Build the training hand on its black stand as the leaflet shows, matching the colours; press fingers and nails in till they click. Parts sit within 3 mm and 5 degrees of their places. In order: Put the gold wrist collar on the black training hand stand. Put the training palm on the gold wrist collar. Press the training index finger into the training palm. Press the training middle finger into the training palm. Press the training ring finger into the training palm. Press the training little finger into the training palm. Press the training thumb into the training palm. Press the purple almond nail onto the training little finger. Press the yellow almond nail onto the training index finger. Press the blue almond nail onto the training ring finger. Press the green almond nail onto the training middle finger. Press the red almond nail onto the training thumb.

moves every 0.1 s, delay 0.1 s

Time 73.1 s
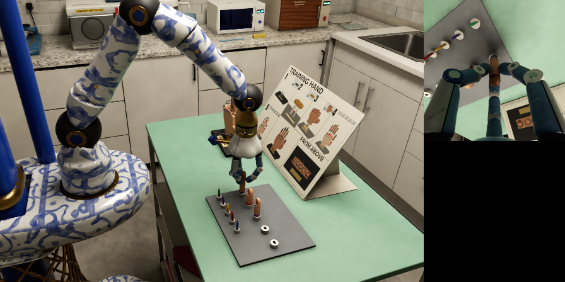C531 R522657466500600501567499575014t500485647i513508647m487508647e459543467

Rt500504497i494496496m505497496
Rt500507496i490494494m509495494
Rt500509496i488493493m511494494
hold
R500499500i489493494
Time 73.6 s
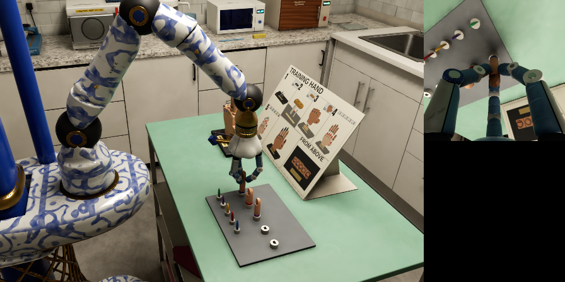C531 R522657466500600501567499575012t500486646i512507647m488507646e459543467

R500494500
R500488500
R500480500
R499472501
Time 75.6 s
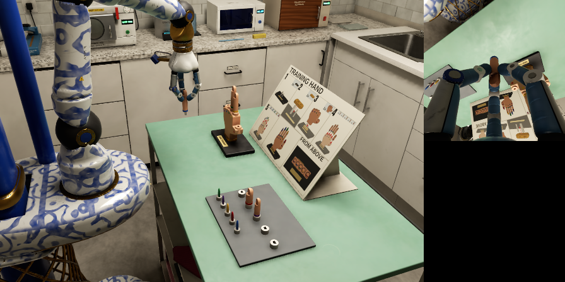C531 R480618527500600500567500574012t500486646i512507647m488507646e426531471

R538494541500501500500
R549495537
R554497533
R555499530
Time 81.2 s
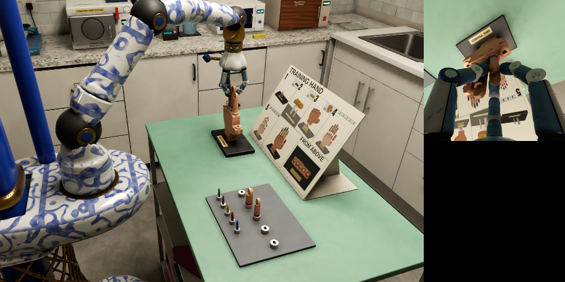C531 R518627551499600502567499574018t500483645i515509646m486508645e459551495

R500471499t500499501m498501501
R500466498t500499501
R501471491t500499501
R502479482t500499500
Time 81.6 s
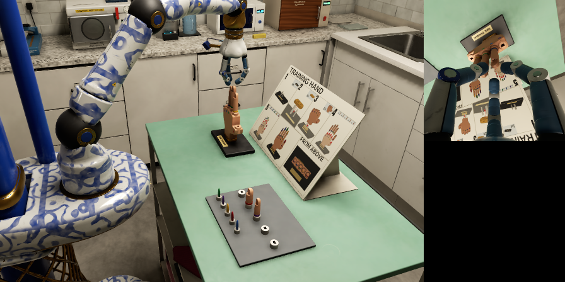C531 R518615551499600502567499574022t500481646i517510646m484509646e458550494

R504490468500499500500m499501500
R506498455
R507507444500498500500
R508513439
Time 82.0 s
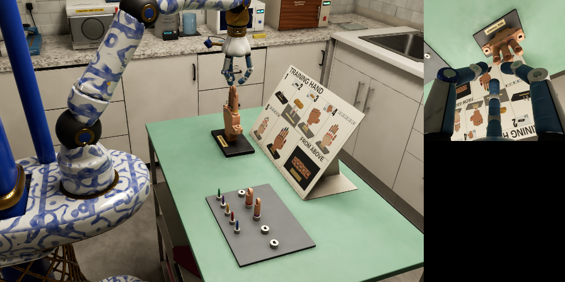C531 R520612532500600502566498575023t500480646i517510646m483510646e454543483

R508517438499497501500
R508518439499496500500
R508518439499496500500
R507518438499496500500
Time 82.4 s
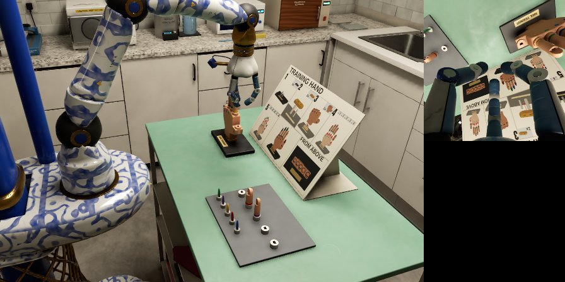C531 R523620506499600502562499578023t500480646i517510646m483510646e450538473

R508518438499496500500
R508518438499496499500
R508518438499496499500
R508518439499496500500
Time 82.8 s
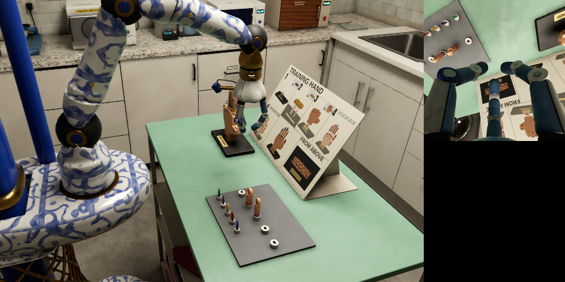C531 R526627483500600502558499582023t500480646i517510646m483510646e450537467

R508519439499497500500
R508520439499498500500
R507523441499498499500
R507526447
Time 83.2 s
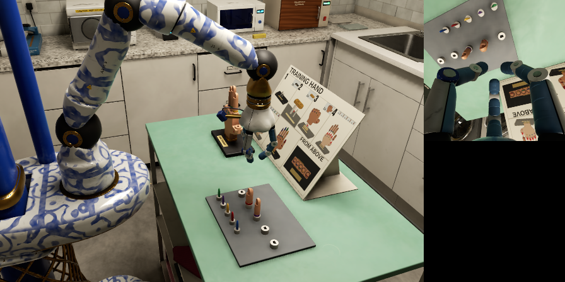C531 R529636454500600501554499584023t500480646i517510646m483510646e455540458

R505530459500499500500
R504531473
R502527486
R500520496499500499500
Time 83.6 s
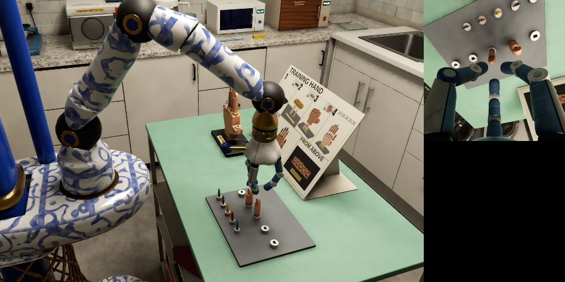C531 R531649441499600502553499585023t500480646i517510646m483510646e462544453

R500510500
R500503501
hold
hold
R500504501
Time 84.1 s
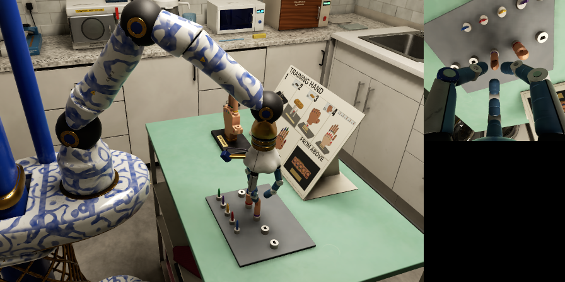C531 R531652441500600501553499585023t500480646i517510646m483510646e463545453

R500511501499500500500
R500519501
R500524500
R500519500
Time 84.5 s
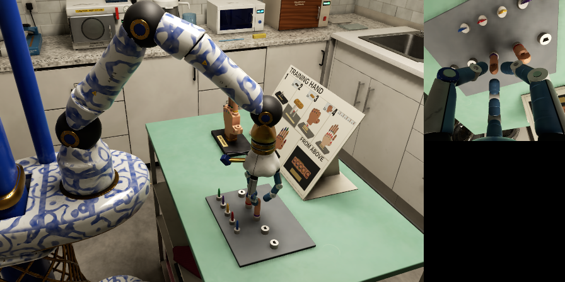C531 R531657442500600500553500585023t500480646i517510646m483510646e466547453

R500511500
hold
R500501500
hold
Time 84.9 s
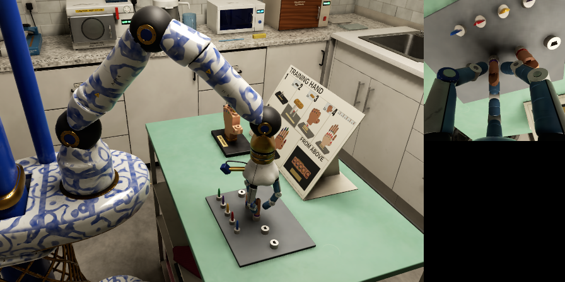C531 R531662442500600500553500585023t500480646i517510646m483510646e467548452

hold
Rt500504500i497498500m504498500
hold
Rt500504500i497498500m504498500
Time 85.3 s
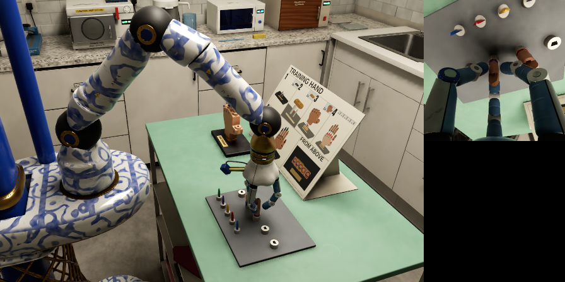C531 R531662441500600500553500585018t500483646i515509646m485509646e467548453

Rt500504500i496498500m504498500
Rt500504500i496498500m504498500
Rt500505500i496498500m504498500
Rt500502499i497498498m503498498
Rt500505497i493496496m507496496
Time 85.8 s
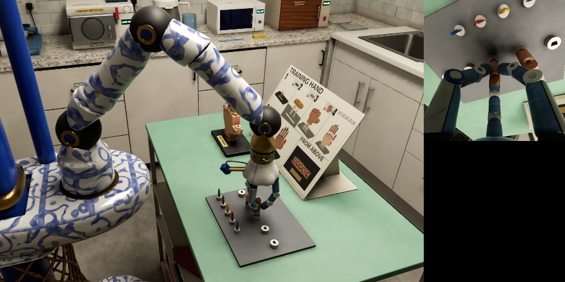C531 R531662441500600500553500585012t500487647i512507647m488508647e467548453

Rt500508495i489493493m511493493
Ri490494494m510494494
hold
hold
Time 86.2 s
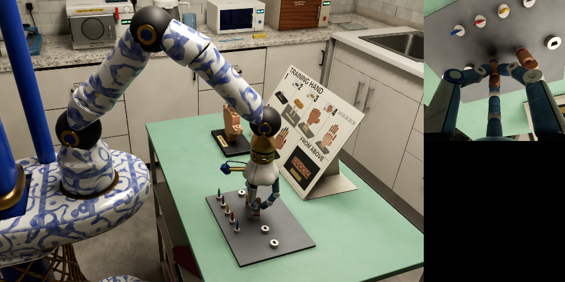C531 R531662441500600500553500585010t500487646i512507646m489507646e467548453

R500497500
R500492500
R499484500
R498476501
R495468505
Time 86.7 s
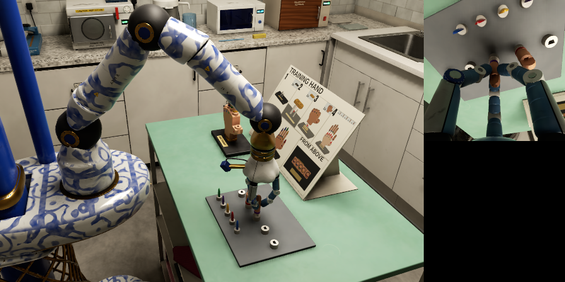C531 R530657442500600500553500585010t500487646i512507646m489507646e464546453

R489462512
R480462521
R471466531
R464473539
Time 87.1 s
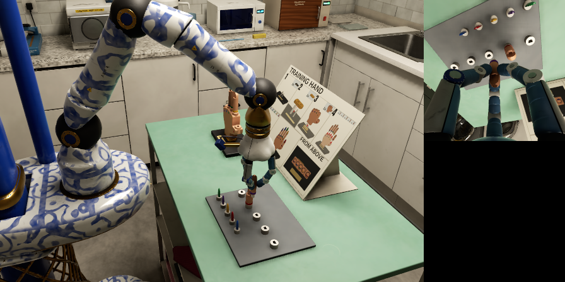C531 R524642448501600500553500585010t500487646i512507646m489507646e451538457

R459480543
R457485546
R456487547
R457488547
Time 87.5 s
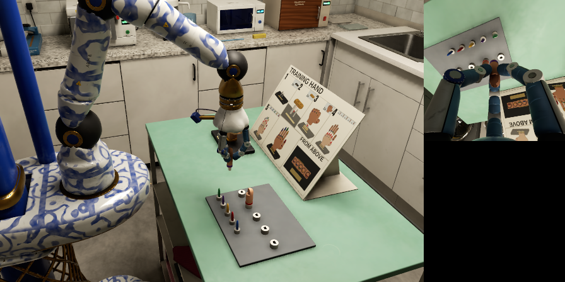C531 R508634467501600500553500585010t500487646i512507646m489507646e433531461

R458489548
R460489549
R462488551501501501500
R466487554
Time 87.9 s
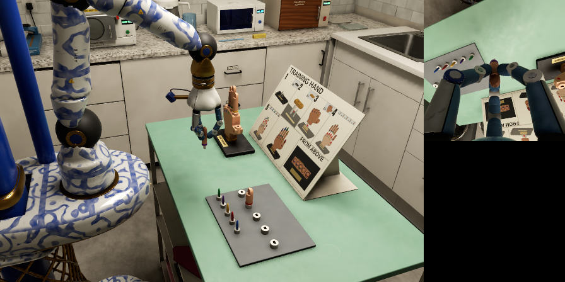C531 R491629487501600500553500585010t500487646i512507646m489507646e420529463

R471487557
R479487559
R489487561
R502487562
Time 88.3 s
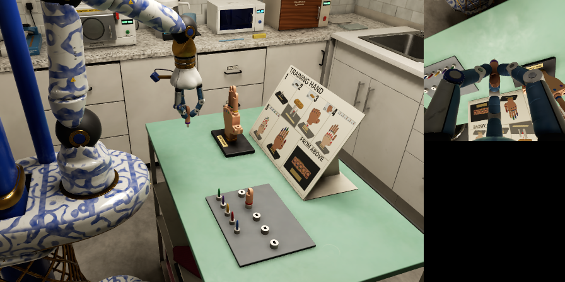C531 R480623511501600500554500584010t500487646i512507646m489507646e421529466

R515488560501501501500
R528490556
R539491550
R546493546
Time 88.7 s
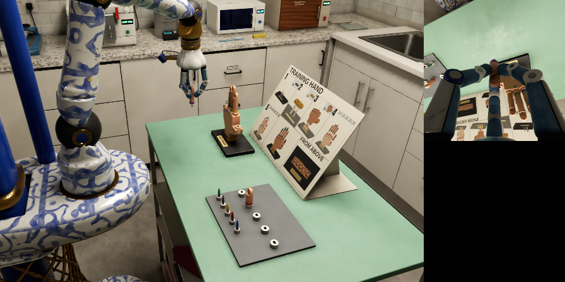C531 R488618535500600499555501584010t500487646i512507646m489507646e440535477

R549495542
R547500539
R541507534
R532514526
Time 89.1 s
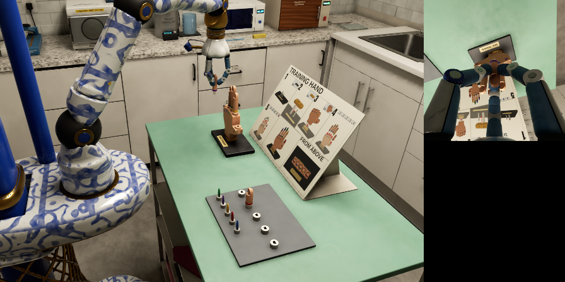C531 R507617551499600499555501584010t500487646i512507646m489507646e457548491

R521521518
R512523509
R505521504
R502515501
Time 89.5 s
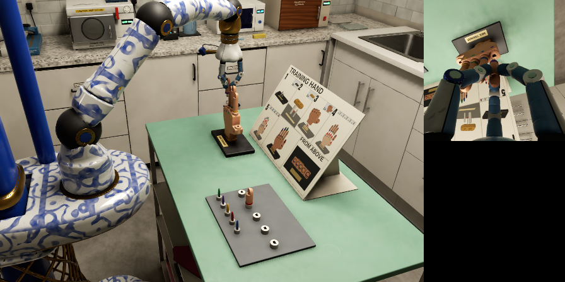C531 R515625558500600500555500584010t500487646i512507646m489507646e463555496

R500508500
R500502499501500500500
hold
hold
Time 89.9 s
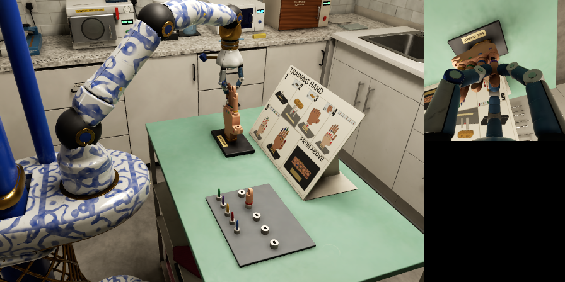C531 R515628558500600501555500584010t500487646i512507646m489507646e463555496

R500503499501500499500
R499507497502500498500
R499506497
R500504499
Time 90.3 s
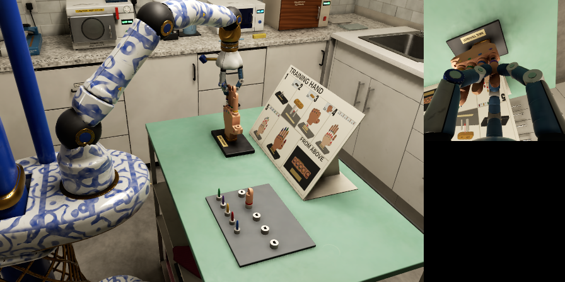C531 R515630557502600502554497584010t500487646i512507646m489507646e462553494

R501504500
R502504500
R501504499
R500504499
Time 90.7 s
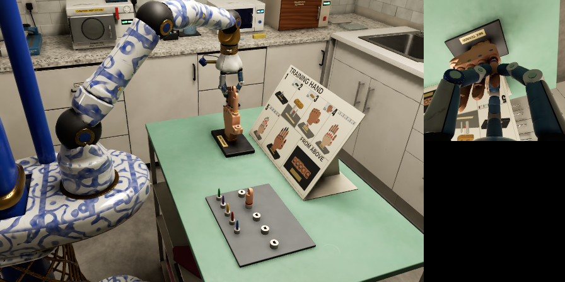C531 R516631557502600502554497584010t500487646i512507646m489507646e463554494

hold
hold
R500500500
hold
Rt500510495i488493493m512493493
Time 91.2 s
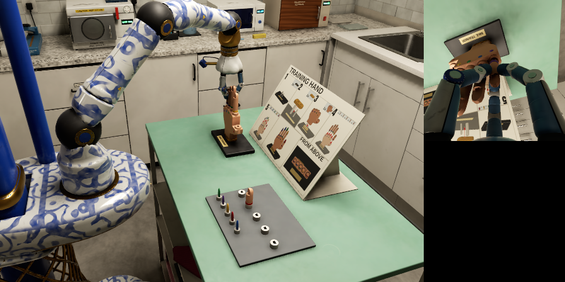C531 R516632557502600502555497584010t500487646i512507646m489507646e463554494

R500501500t500516491i480489487m520488487
R499503500t500519489i476486483m524486483
R499503500t500519489
R500503500m523486483
R500504500
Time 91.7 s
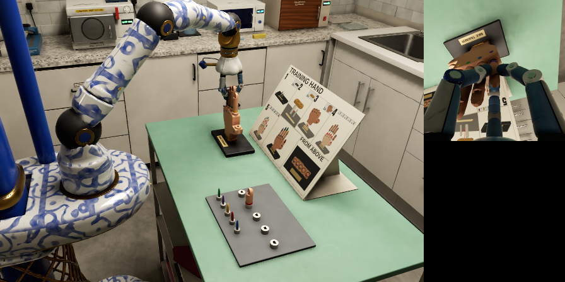C531 R515633557502600502555497584009t500488646i511506646m489506646e463554494

R500505500
R499505501
R500507501
R500509500
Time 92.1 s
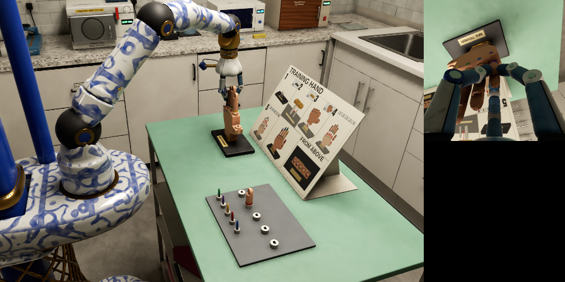C531 R515635557502600503555497584009t500488646i511506645m489506645e463554495

R500511500
R500510500
hold
R500505500
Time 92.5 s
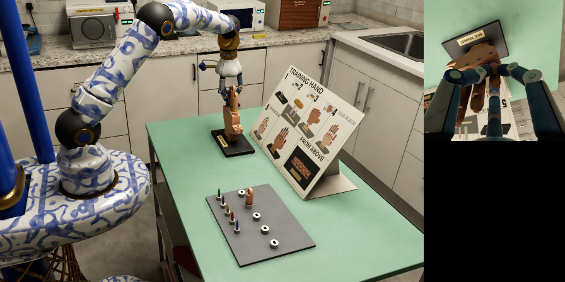C531 R515635557502600503554496584009t500488645i511506645m489507645e463554495

R500500499
R501497499
R501495499
R500495500
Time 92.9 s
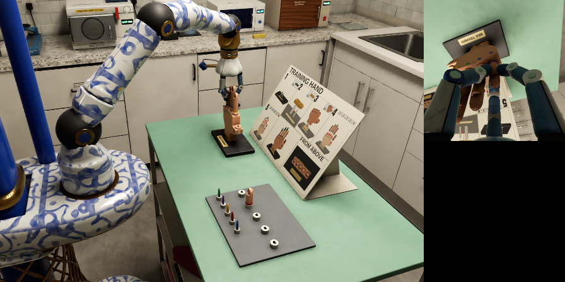C531 R516634557501600502554497584009t500488646i511506645m489506645e463554495

hold
hold
hold
R500500500t500510495i488493493m513493493
R500502500t500499500i499500500m501500500
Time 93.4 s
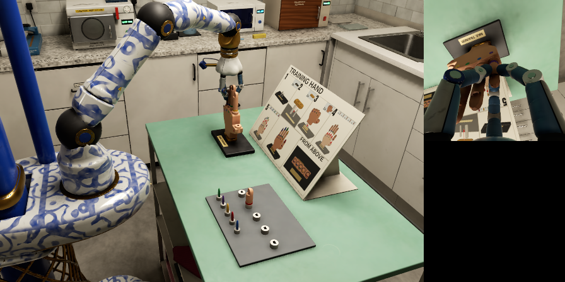C531 R515634557502600502555497584009t500488646i511506645m489506645e463554495

Ri501500500m499500500
Rt500499499i501501499m499501499
Rt500499499i501501499m499501499
R500498499t500498500i502501500m498501500
R500490499t500494500i505503500m495503500
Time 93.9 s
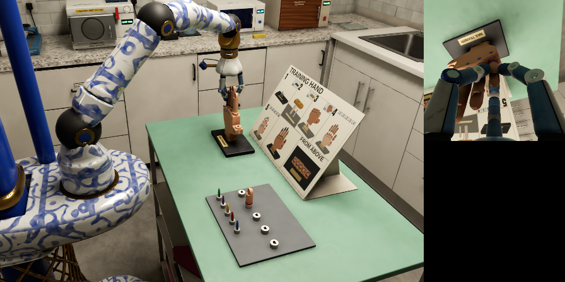C531 R515634557502600502554497584015t500485646i513508645m486508646e463554495

R500480500t500494501i505503501
R500468500m496502501
R500459498i502501501
R500460491500499500500
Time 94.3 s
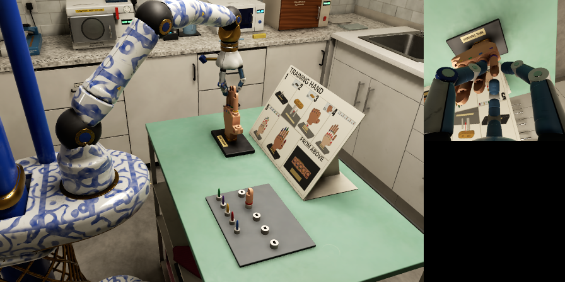C531 R516624557502600503555497584026t500479646i518510646m482510646e461552494

R501466484500497500500
R503477473500496500500
R504488464499495500500
R506500452499492500500
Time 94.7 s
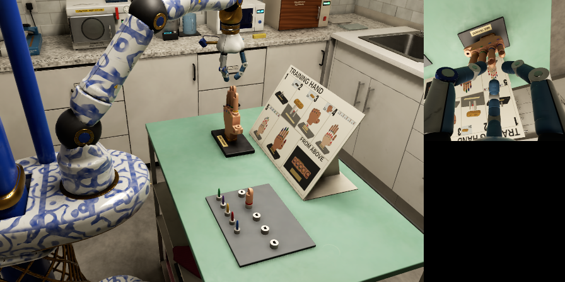C531 R516612548502600503551496586027t500479647i518511647m481511647e458546487

R507509444499489500500
R507516440499486500500i501500500
R507519440499483501500
R507520440498480501500
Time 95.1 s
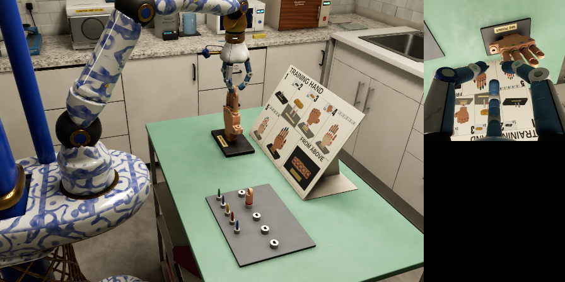C531 R519616525502600503535497594027t500479647i519511647m481511647e453540473

R507519440498479500500
R507519441498478500500
R507519441498478500500
R508520440499479500500
